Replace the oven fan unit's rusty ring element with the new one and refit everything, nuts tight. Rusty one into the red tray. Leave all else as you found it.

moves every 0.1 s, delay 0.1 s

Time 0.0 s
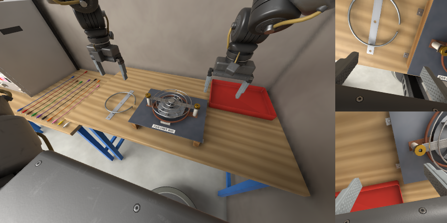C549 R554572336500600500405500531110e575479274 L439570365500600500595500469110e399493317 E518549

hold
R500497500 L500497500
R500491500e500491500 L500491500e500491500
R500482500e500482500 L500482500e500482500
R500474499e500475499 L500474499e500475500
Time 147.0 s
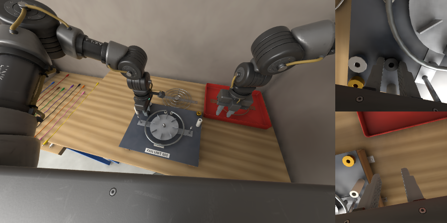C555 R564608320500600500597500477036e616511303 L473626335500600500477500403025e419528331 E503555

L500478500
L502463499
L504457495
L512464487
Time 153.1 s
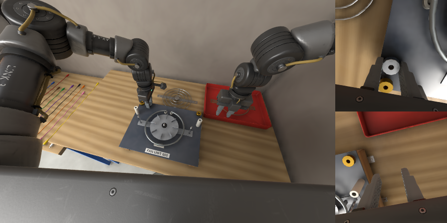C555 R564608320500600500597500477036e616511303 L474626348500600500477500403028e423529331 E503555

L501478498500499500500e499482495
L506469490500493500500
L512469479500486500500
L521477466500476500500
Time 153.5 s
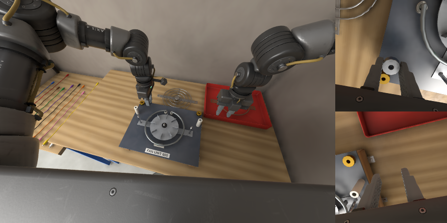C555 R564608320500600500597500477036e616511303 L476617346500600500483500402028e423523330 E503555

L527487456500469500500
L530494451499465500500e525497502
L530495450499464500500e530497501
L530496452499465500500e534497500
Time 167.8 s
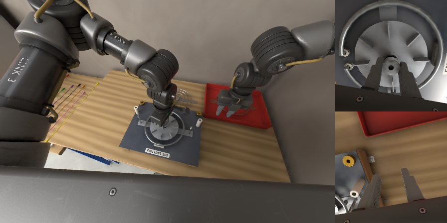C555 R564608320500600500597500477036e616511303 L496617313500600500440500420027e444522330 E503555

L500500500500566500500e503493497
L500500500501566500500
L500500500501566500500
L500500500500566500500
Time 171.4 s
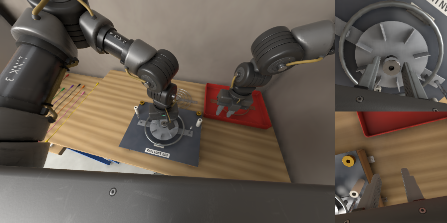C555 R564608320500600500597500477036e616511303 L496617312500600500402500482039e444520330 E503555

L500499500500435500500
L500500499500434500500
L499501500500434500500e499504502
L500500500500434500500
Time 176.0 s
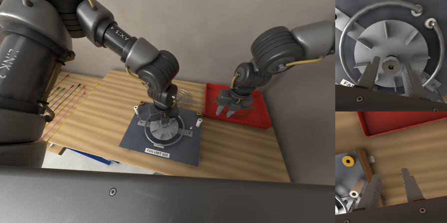C555 R564608320500600500597500477036e616511303 L496618312500600500597500525040e448513327 E503555

L500500500500435500500
L500500500500435500500
L500500499500433500500
L500500500500434500500e498504502
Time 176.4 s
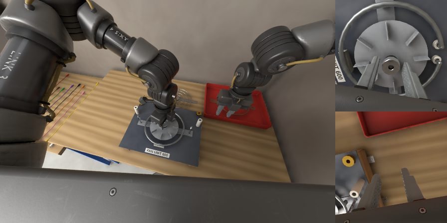C555 R564608320500600500597500477036e616511303 L496617313500600499545501589040e447515328 E503555

L500500500500434500500
L500500500501435500500
L500500499501435500500
L500500500500435500500e499503501
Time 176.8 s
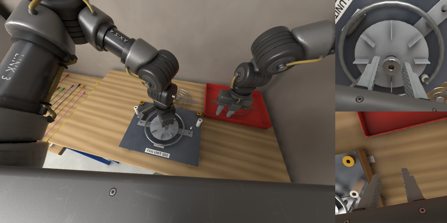C555 R564608320500600500597500477036e616511303 L496618312500600500458500591040e446517328 E503555

L500500500500434500500
L499500500500434500500
L500500500500434500500
L500500500500434500500e498504502
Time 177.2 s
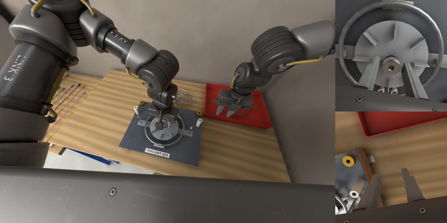C555 R564608320500600500597500477036e616511303 L496618312500600500403500525040e445519329 E503555

L500500500500434500500
L500499500500435500500
L500500499500435500500
L500500500500435500500e499503501
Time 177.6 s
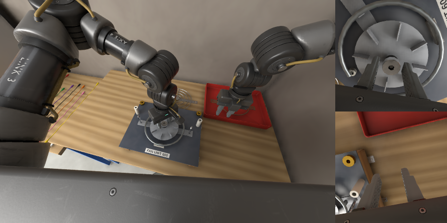C555 R564608320500600500597500477036e616511303 L496618313500600500420500441040e444521330 E503555

L499500500500434500500
L500499500500434500500
L500500499500434500500
L500500500500435500500e500504501
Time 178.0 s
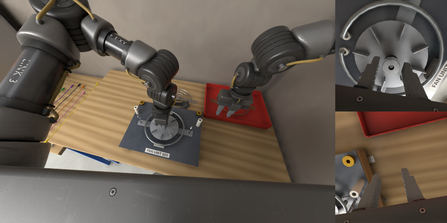C555 R564608320500600500597500477036e616511303 L496617312500600500496500400040e444523330 E503555

L500500500500438500479
L500500500500459500500
hold
hold
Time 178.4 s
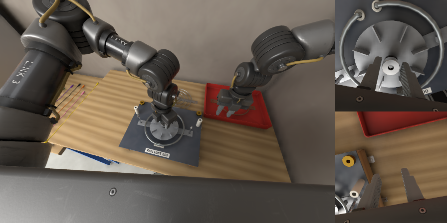C555 R564608320500600500597500477036e616511303 L496617313499600500567501426029e444525331 E503555

L500500499500500500500
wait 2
L500500500500525500500
L500500500500549500500e500495499
L500500500500564500500
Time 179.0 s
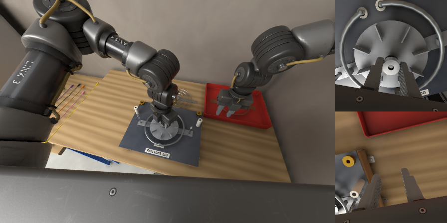C555 R564608320500600500597500477036e616511303 L496617312500600500562501422027e444525331 E503555

L500500500500566500500
L500500500500566500500e501494498
L500500500500566500500
L500500500500565500500
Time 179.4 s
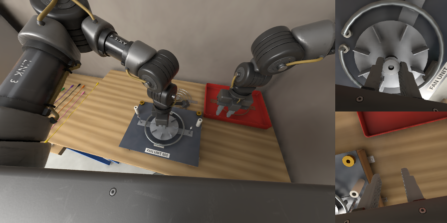C555 R564608320500600500597500477036e616511303 L496617312500600500479500402027e444523330 E503555

L500500500500565500500
L500500500500566500500e502494498
L500500500500566500500
L500500500500566500500
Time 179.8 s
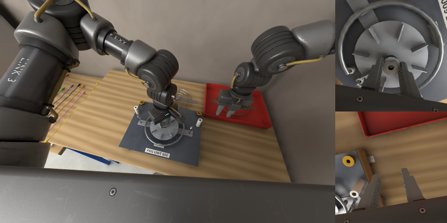C555 R564608320500600500597500477036e616511303 L496617312500600500411500454027e444521330 E503555

L500500500500566500500e503493497
L500500500500565500500
L500500500500565500500
L500500500500566500500
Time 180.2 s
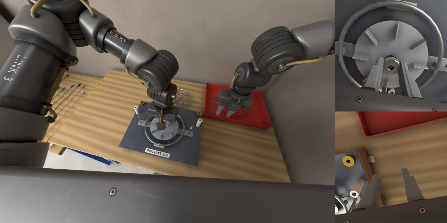C555 R564608320500600500597500477036e616511303 L496618313500600500408500540027e445519329 E503555

L500500500500567500500
L500500500500566500500e504494497
L500500500500565500500
L500500500500566500500
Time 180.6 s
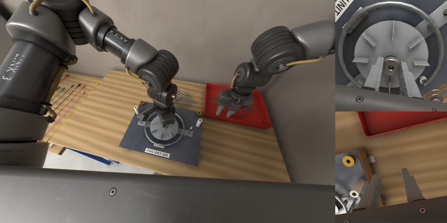C555 R564608320500600500597500477036e616511303 L496618312500600499474500596027e446517328 E503555

L500500500500566500500
L500500500500566500500e504493497
L500500500500566500500
L500500500500567500500
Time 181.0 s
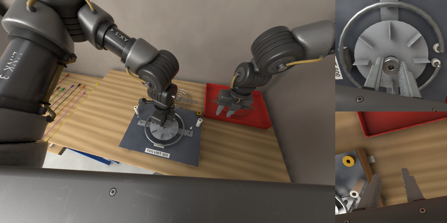C555 R564608320500600500597500477036e616511303 L496618312500600500558500582027e447515327 E503555

L500500500500563500500
L500500500500543500500
L500500500500520500500
hold
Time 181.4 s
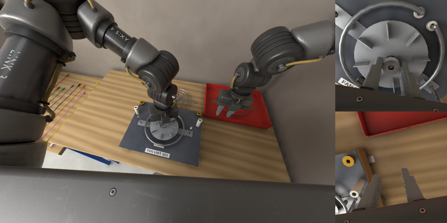C555 R564608320500600500597500477036e616511303 L496618313500600500599500515029e448514327 E503555

hold
L500500499500524500500e502496498
L500500499500545500500
L500500500500539500500
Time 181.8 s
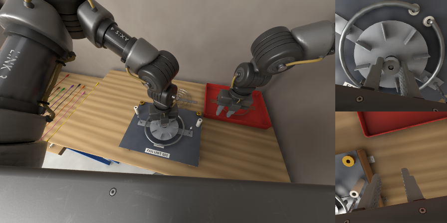C555 R564608320500600500597500477036e616511303 L496618312500600500600500504028e448513326 E503555

L500500500500518500500
L500500500500506500500
L500500500
hold
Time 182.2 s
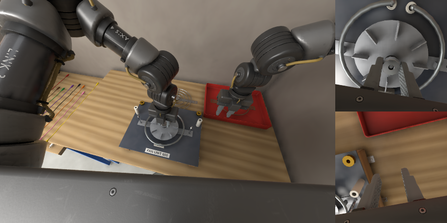C555 R564608320500600500597500477036e616511303 L496618312500600500596500471029e448512326 E503555

hold
L500500500500501500514
hold
hold
hold
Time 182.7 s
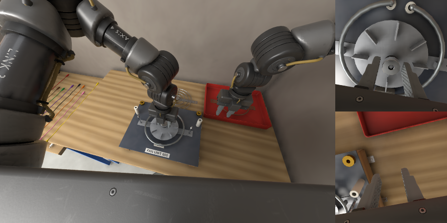C555 R564608320500600500597500477036e616511303 L496618312500600500596500470043e448512326 E503555

hold
hold
L499489500500498500500
R499500500 L497479502500493500493
R492500499 L492476505500480500500e485479492
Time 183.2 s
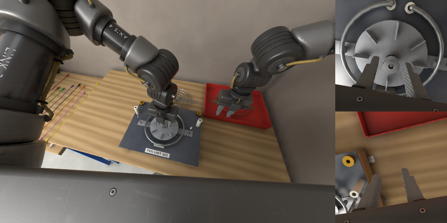C555 R564608320500600500597500477036e616511303 L496615313500600500596500472043e448512326 E503555

R483500497 L486482508500466500500e481486495
R470501495 L480489511500453500500e476494499
R460502494 L477495514500445500500e473501502
R455503493 L475498515500440500500e472503502
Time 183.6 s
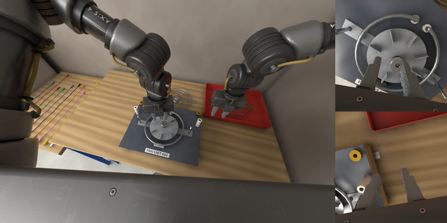C555 R556608319500600500597500477036e611511306 L490609316500600500598500520036e440506324 E503555

R457502493 L475499515500439500500e472504501
R467501494 L476498514500440500500e472503500
R477501495 L477498514500440500500e473504499
R489501497 L478497514500440500500e473504499
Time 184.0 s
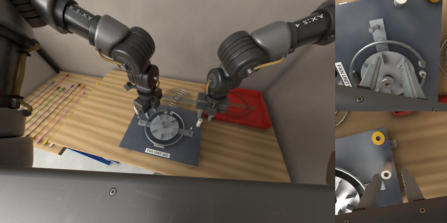C555 R541609317500600500597500477036e596510313 L481608322500600500552500585036e430507324 E503555

R496501499 L477498515500439500500e473504498
L476498515500439500500e474504497
R500500500 L476499515500439500500e475503496
L477498514500440500500e476504496
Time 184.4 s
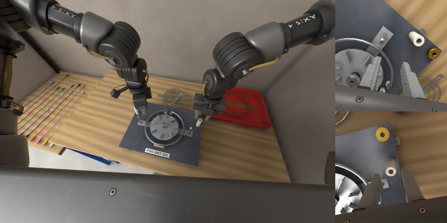C555 R539609316500600500597500477036e593510314 L471608328500600499472501596036e418509324 E503555

L477498514500440500500
L478498513500444501500
L481499512500450501500
L487505508500465500500
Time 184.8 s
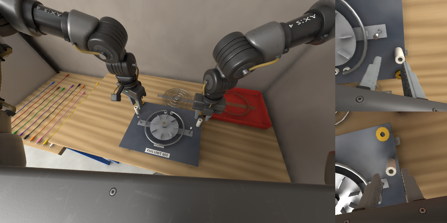C555 R539609316500600500597500477036e593510314 L463607333500600499412500548036e409511322 E503555

L492510505501480500500
L496509502501491500500
hold
hold
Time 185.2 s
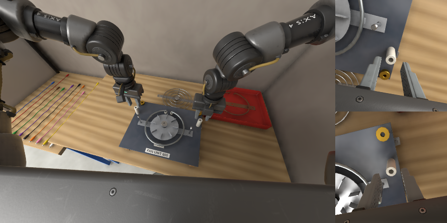C555 R539609316500600500597500477036e593510314 L460610335501600500403500523036e405514322 E503555

hold
R500507500 L500507500
R500514500 L500514500
R500522500 L500522500e506511506
R500523501 L501523501e506513507
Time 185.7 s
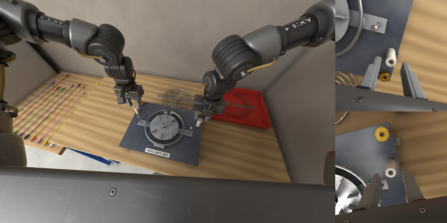C555 R539612316500600500597500477036e592512316 L460612335500600500403500523036e406516324 E503555

R500520500 L501520500
R500513500 L500513499
R500507499 L499506499500500500500
R500502499500500500478 L500502499500500500478
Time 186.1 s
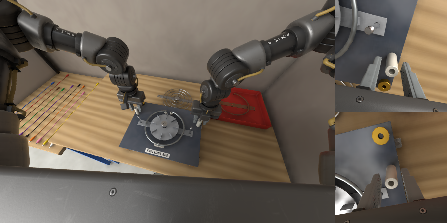C555 R539620316500600500597500477036e591518318 L460620335500600500403500523036e407521325 E503555

L500500500
hold
hold
hold
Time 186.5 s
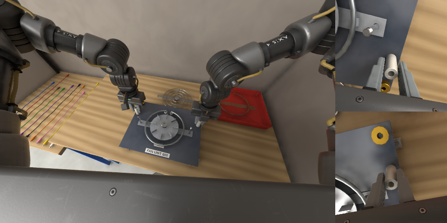C555 R539620316500600500597500477019e591519319 L460621335500600500403500523020e407521326 E503555

R500500500500500500493
R500500500500500500504 L500499500500500500493
L500499500500500500504
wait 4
R500491500 L500491499
R500480500 L500480499
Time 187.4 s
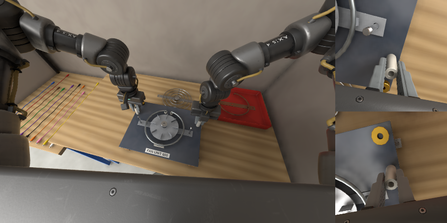C555 R539620316500600500597500477019e591519319 L460620335500600500403500523019e407521326 E503555

R499466499 L501466499
R497458497e504466483 L502458496
R491461490e496467485 L505461487
R482470482500500500500e486473490 L508471476
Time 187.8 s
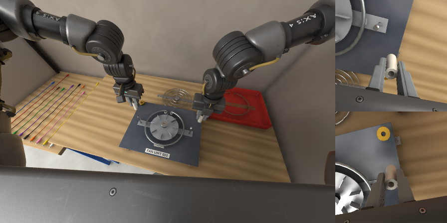C555 R538606316500600500597500477019e593509314 L460607334501600500403500523019e406513322 E503555

R475481476e476481496 L512482468
R473489475 L513490467
R479499481 L511500474
R487507488 L507507484
